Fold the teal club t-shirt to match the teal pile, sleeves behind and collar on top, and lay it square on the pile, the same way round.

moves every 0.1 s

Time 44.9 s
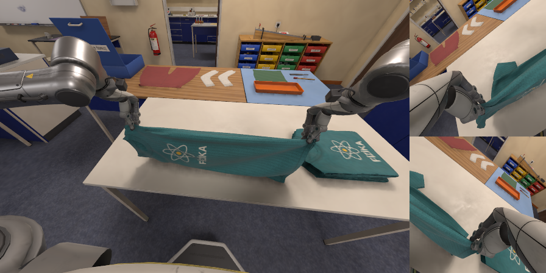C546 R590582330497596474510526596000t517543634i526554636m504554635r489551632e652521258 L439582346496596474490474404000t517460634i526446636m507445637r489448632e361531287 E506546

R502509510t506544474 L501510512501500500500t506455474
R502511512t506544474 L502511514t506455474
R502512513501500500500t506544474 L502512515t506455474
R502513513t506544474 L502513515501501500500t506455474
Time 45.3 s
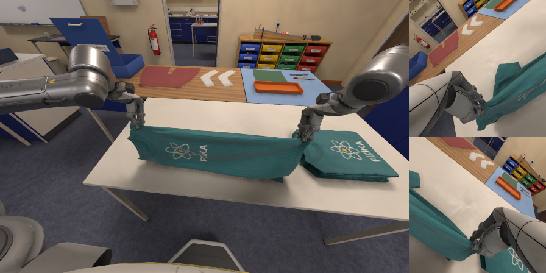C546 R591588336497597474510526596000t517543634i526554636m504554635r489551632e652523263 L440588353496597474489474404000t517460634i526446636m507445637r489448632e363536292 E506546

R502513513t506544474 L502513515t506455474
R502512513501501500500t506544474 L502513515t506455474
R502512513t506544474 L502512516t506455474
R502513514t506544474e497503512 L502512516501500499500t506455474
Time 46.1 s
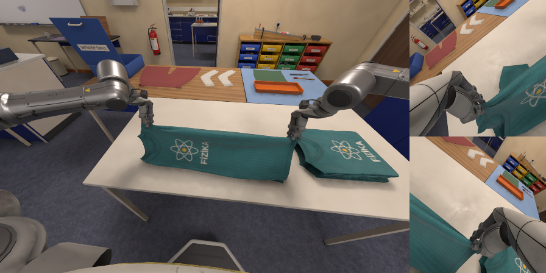C546 R592600349497597475511525596000t517543634i526554636m504554635r489551632e649528272 L442600368497597475488475404000t517460634i526446636m507445637r489448632e367545301 E506546

R502513513t506544474 L502513516t506455474
R502512514t506544474 L502512516t506455474
R502513514501500499500t506544474 L502512516501501500500t506455475
R502513513t506544474 L502513516t506455475
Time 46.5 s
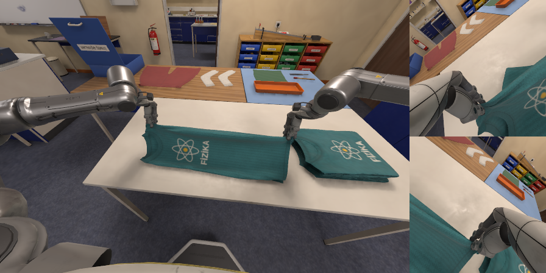C546 R593606355497597476512525596000t517543634i526554636m504554635r489551632e648531277 L443605375497597476487476404000t517460634i526446636m507445637r489448632e370550305 E506546

R502512513502500500500t506544474 L502513516t506455474
R502512514t506544474 L502512515t506455474
R502513513501501500500t506544474 L502512515501501500500t506455474e509507510
R502513513t506544474 L502513516502501500500t506455474
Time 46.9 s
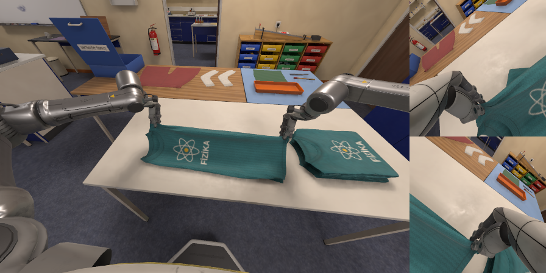C546 R594611360497597477513524596000t517543634i526554636m504554635r489551632e646535281 L444611381496597477486476404000t517460634i526446636m507445637r489448632e374554309 E506546

R502513514t506544474 L501513516t506455475
R502513514t506544474 L502513515t506455475
R502512513501500500500t506544474 L502512516t506455474
R502512513502501500500t506544474 L502512516t506455474
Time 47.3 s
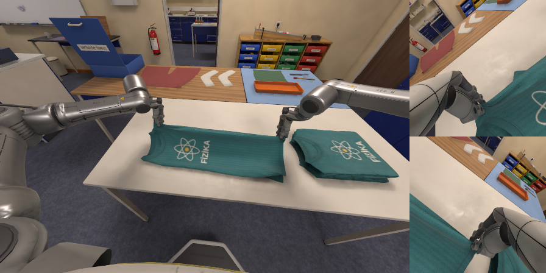C546 R595618368497597477513523596000t517543634i526554636m504554635r489551632e644539286 L445618390496597478486477404000t517460634i526446636m507445637r489448632e378559313 E506546

R502512513t506544474 L501512516501501500500t506455474
R502512514t506544474 L502513516t506455475
R501513514t506544474 L502513516t506455475
R502513513501500499500t506544474 L502513516502500500500t506455474
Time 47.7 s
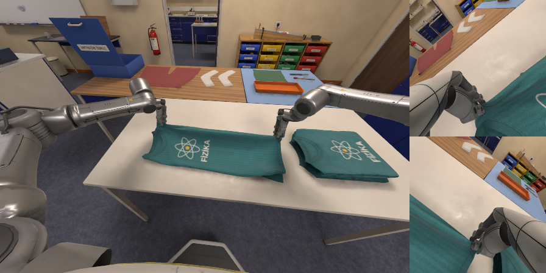C546 R596624374496597478514522596000t517543634i526554636m504554635r489551632e641543290 L446623397496597478485478404000t517460634i526446636m507445637r489448632e382563316 E506546

R502512513t506544474 L502512515t506455474
R502511513t506544474 L501511514t506455474
R501511512501501500500t506544474 L501511514t506455475
R502510510t506544474 L501510513501501500500t506455475
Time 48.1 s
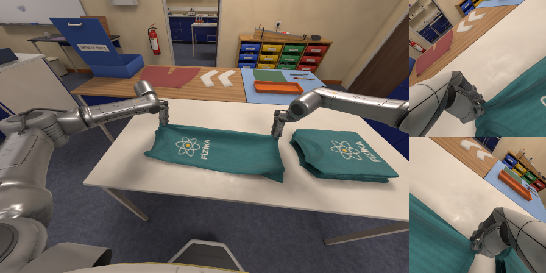C546 R596628379497598478515522596000t517543634i526554636m504554635r489551632e639547294 L446628403496598479485479403000t517460634i526446636m507445637r489448632e387566320 E506546

R501509509t506544474 L502508511t506455474
R501507508t506544474 L501507508t506455474
R501505506502500500500t506544474 L501506507501500500500t506455474
R501503504t506544474 L500504506t506455475
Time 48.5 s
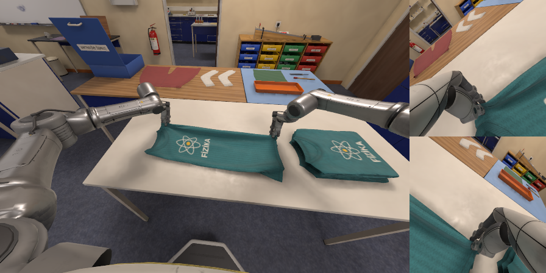C546 R597632383496598480515521597000t517542634i526554636m504554635r489551632e637549297 L447632407496598480484479403000t517460634i526446636m507445637r489448632e390569321 E506546

R501503503t506544474 L500502504t506455475
R500502502t506544474 L500501502t506455474
Rt506544474 Lt506455474
Rt506544474 Lt506455474
Rt506544474 Lt506455475
Rt506544474 Lt506455475
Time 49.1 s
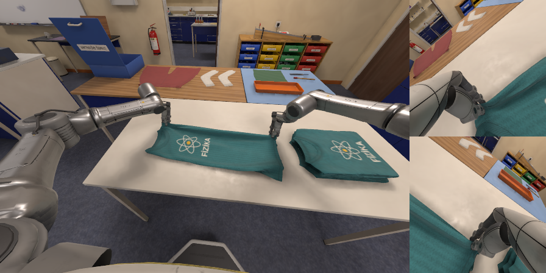C546 R597633384496598480515520597000t517542634i526554636m504554635r489551632e636550297 L447633409496598480484480403000t517460634i526446636m507445637r489448632e391569322 E506546

Rt506544474 Lt506455474
Rt506544474 Lt506455474
R499499500t506544474 L499500500t506455474
Rt506544474 Lt506455475
Rt506544474 Lt506455475
Rt506544474 Lt506455474
Rt506544474 Lt506455474
Rt506544474 Lt506455474
Rt506544474 Lt506455475
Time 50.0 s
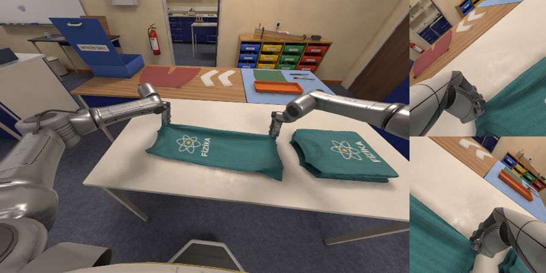C546 R597633385496598480515520597000t517542634i526554636m504554635r489551632e636550298 L447633409496598480484480403000t517460634i526446636m507445637r489448632e391570322 E506546

Rt506544474 Lt506455475
R500499500t506544474 L500499501t506455474
R500499501t506544474 L500499502501500500500t506455474
R501500502501501499500t506544474 L501499504t506455474
R501500503t506544474 L501500506501501499500t506455475
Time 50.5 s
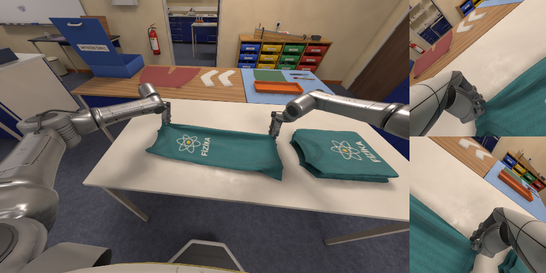C546 R597633385497598481516520597000t517542634i526554636m504554635r489551632e635551298 L447633410496598481484480403000t517460634i526446636m507445637r489448632e392570323 E506546

R501500504501501500500t506544474 L502500507502501499500t506455475
R501500504502500500500t506544474 L502500508502501500500t506455474
R501500504502500499500t506544474 L502500508502501500500t506455474
R501500504502501499500t506544474 L501499509t506455475
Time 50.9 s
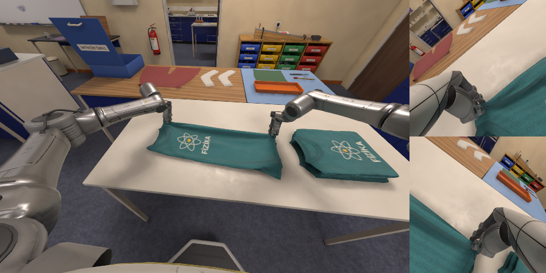C546 R597634388497598483517518597000t517542634i526554636m504554635r489551632e635551299 L448634414497598483483482403000t517460634i526446636m507445637r489448632e394571324 E506546

R501500505t506544474 L501499509502501499500t506455475
R501500505502501500500t506544474 L502500509t506455475
R501500504502501500500t506544474 L502501508502501500500t506455474e509501505
R501500504502501500500t506544474 L501500508502501500500t506455474e509499506
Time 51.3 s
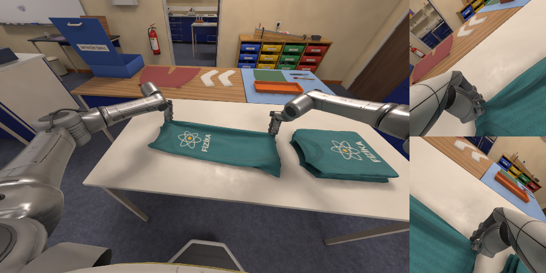C546 R598634390497599485518516597000t517542634i526554636m504554635r489551632e634552300 L449634418498599484482484403000t517460634i526445636m507445637r489448632e397571326 E506546

R501500504502501499500t506544474 L501499508502501500500t506455475
R501500504t506544474 L501499508502500500500t506455475
R501500504t506544474 L502500507502500500500t506455475
R501500503502501500500t506544474 L501500506502501499500t506455475
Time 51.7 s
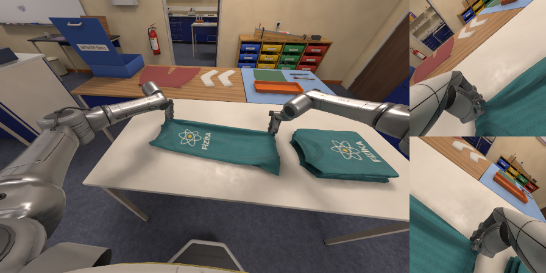C546 R598635392498599486519514597000t517542634i526554636m504554636r489551632e633552301 L449634422497599487481487403000t517460634i526445636m507445637r489448632e400571327 E506546

R501500502t506544474 L501499504t506455475
Rt506544474 L500499502501500500500t506455475
Rt506544474 Lt506455475
Rt506544474 Lt506455475
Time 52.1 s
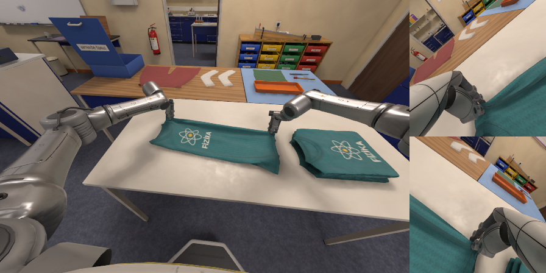C546 R599635393497599488520512597000t517542634i526554636m504554636r489551632e633553301 L450634424498599488480488403000t517460634i526445636m507445637r489448632e401571328 E506546

Rt506544474 Lt506455475
Rt506544474 Lt506455475
Rt506544474 Lt506455475
R499497497t506544474 L499497497t506455475
R499494495t506544474 L499495495t506455475
R499492492t506544474 L498493493t506455475
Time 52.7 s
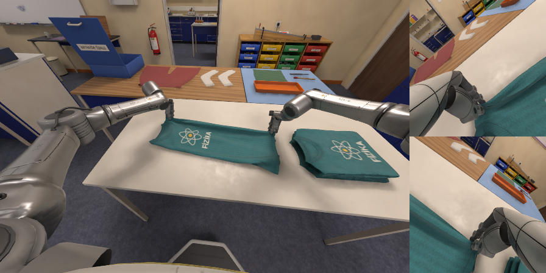C546 R598634392497599488520512597000t517542634i526554636m504554636r489551632e633552300 L450633423498599489480488403000t517460634i526445636m507445637r489448632e400571327 E506546

R498490490t506544474 L498491491499501500500t506455475
R497489489t506544474 L498489490t506455475
R497487488499500500500t506544474 L498487489t506455475
R497485485t506544474 L497486487t506455475
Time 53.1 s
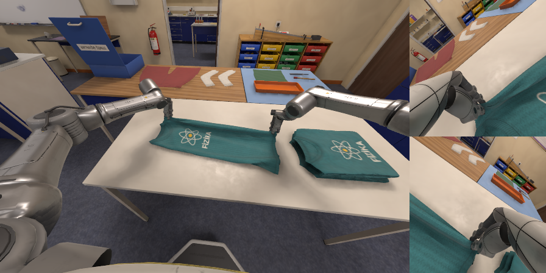C546 R597629388498599488520512597000t517542634i526554636m504554635r489551632e636549297 L449629419498599488479488403000t517460634i526445636m507445637r489448632e396569325 E506546

R496484483t506544474 L497485485499500501500t506455475
R497483482499500500500t506544474 L496484484t506455475
R497482482t506544474 L497483484499501500500t506455475
R496481482t506544474e505486492 L496483484t506455475
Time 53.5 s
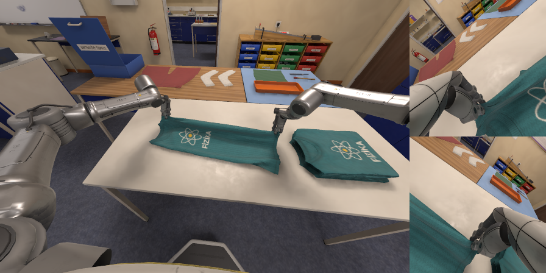C546 R596622380498599487521513597000t517543634i526554636m504554635r489551632e639544293 L448622412497599487479487403000t517460634i526445636m507445637r489448632e390565323 E506546

R496481482499501500500t506544474 L496483483498500500500t506455475
R496482481498501500500t506544474 L496482483498500500500t506455475
R497482481t506544474 L496482484t506455475
R497482481t506544474 L497483484499501500500t506455475
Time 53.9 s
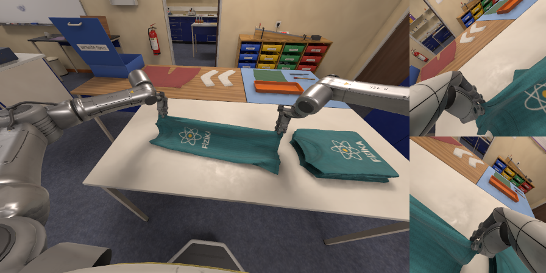C546 R595615373497599486522514597000t517543634i526554636m504554635r489551632e642538289 L446615406497599486479486403000t517460634i526445636m507445637r489448632e385561319 E506546

R496481482499500501500t506544474 L497483483t506455475
R496482482t506544474 L497482483t506455475e493487496
R496482482498500500500t506544474 L496482484498501500500t506455475
R497482482t506544474 L496482484t506455475
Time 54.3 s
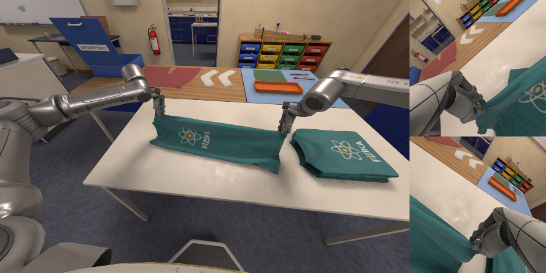C546 R593607365497599485522515596000t517543634i526554636m504554635r489551632e644533284 L445608399496599485478484404000t517460634i526445636m507445637r489448632e381556316 E506546

R496482482499501500500t506544474 L497483483t506455475
R496482481t506544474 L497483483499500500500t506455475
R496482481498500501500t506544474 L496483483t506455475
R497481481t506544474 L496483484t506455475
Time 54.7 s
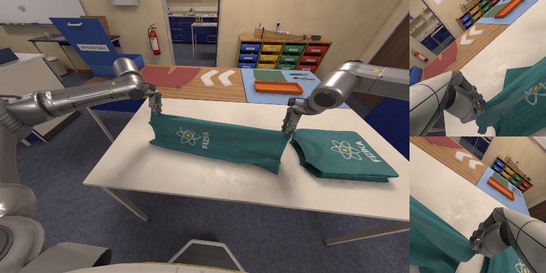C546 R591600358496599484522517596000t517543634i526554636m504554635r489551632e646529279 L444602392496599484478484404000t517460634i526445636m507445637r489448632e377552312 E506546

R497481482499500500500t506544474 L497482484498501500500t506455475
R496482482t506544474 L497482484t506455475
R496482482499500500500t506544474 L497483484t506455475
R497482482498501500500t506544474 L497483484499500501500t506455475
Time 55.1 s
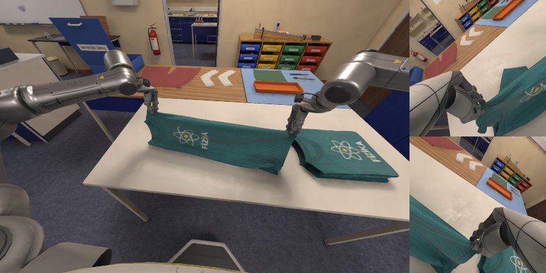C546 R590592350496599483523517596000t517543634i526554636m504554635r489551632e648526274 L443595386496598483477482404000t517460634i526445636m507445637r489448632e373547309 E506546

R496482481t506544474 L496482483t506455475
R496482481t506544474 L497483483499501500500t506455475
R497482481499500500500t506544474 L496483484498501500500t506455475
R497482482t506544474 L496482484t506455475
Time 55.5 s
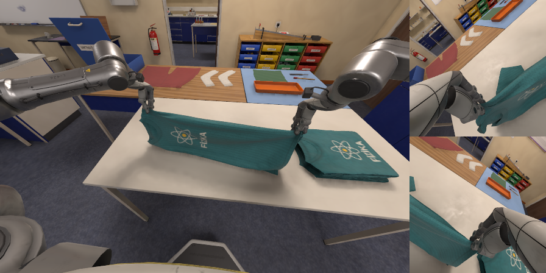C546 R588585343496598482524518595000t517543634i526554636m504554635r489551632e649522269 L441588379495598481476481405000t517460634i526445636m507445637r489448632e371543305 E506546

R497482483499500501500t506544474 L497482485t506455475
R497485486t506544474 L498481488t506455475
R498488490499500500500t506544474 L498480491t506455475
R499490493t506544474 L499480493t506455475
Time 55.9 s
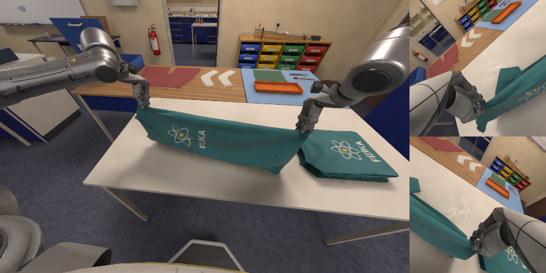C546 R587579338495598481524519595000t517543634i526554636m504554635r489551632e650520266 L440580375495598481476481405000t517460634i526445636m507445637r489448632e369539302 E506546

R499491494t506544474 L499483495t506455475
R499492494t506544474 L499485495t506455475
R499493495t506544474 L499487496t506455475
R500495496t506544474 L499490496t506455474
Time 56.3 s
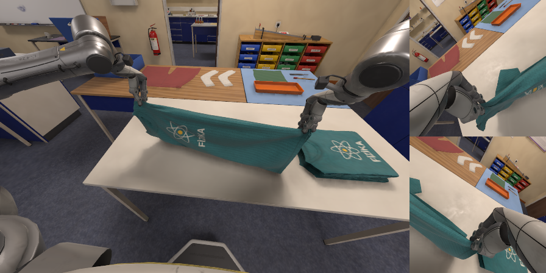C546 R587577336495598481524519595000t517543634i526554636m504554635r489551632e650519264 L440574373495598481476481405000t517460634i526445636m507445637r489448632e369536301 E506546

R500497497t506544474 L499493497t506455474
R500498498t506544474 Lt506455475
Rt506544474 L500498499500501500500t506455475
Rt506544474 Lt506455475e502497502
